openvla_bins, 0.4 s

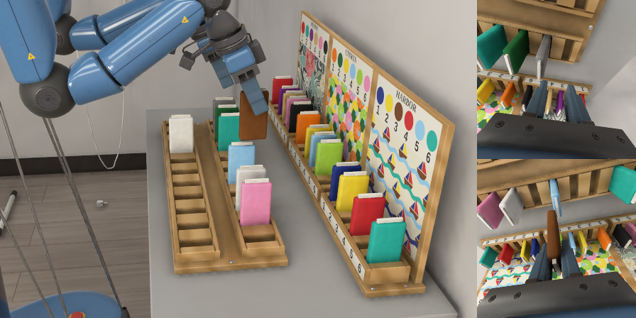R 38 -104 1057, 39 79 47, -17 -44 88, 20. L -31 -193 1350, 39 79 47, -16 -44 88, 33. Base. Camera 1412, 3 -90 -44

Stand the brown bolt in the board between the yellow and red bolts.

170 156 73 128 128 128 0 132 139 108 128 128 128 88 128 128 128
